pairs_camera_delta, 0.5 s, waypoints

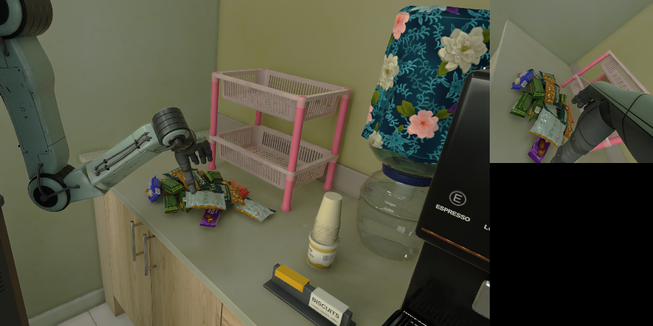R -143 31 1023, 18 80 58, 1 -59 81, 115, tips 19 -13 148, 27 125 149, 5 126 150, -16 126 145. Base. Camera 632, 8 -91 -40

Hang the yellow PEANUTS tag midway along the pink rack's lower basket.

position x=-1 y=-1 z=+2 rotation rx=+0.0 ry=-0.5 rz=-0.2 thumb thumb_x=+0 thumb_y=+0 thumb_z=+0 index index_x=+0 index_y=+0 index_z=+0 ring ring_x=+0 ring_y=+0 ring_z=+0 | base forward=+0 left=+0 turn_left=-3.4
